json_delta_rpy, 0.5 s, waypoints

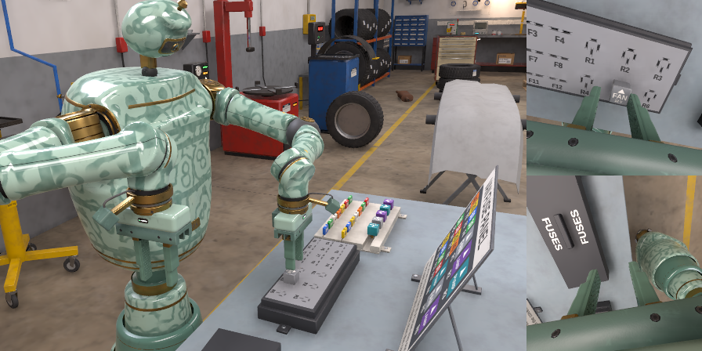R 355 -384 222, -1 0 -100, -100 -7 1, 40. L 452 -47 101, 1 0 -100, 3 -100 0, 37. Base. Camera 819 -911 618, -43 84 -32, 90 45 -3

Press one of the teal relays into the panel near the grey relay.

{"right": {"position": {"x": 0.1, "y": 0.5, "z": 0.1}}, "left": {"position": {"x": 34.3, "y": 134.5, "z": 9.4}, "rotation": {"roll": 0.0, "pitch": 0.0, "yaw": 32.8}, "grip": 0.35}, "base": {"forward": -0.1, "left": 0.0, "turn_left": 0.0}}
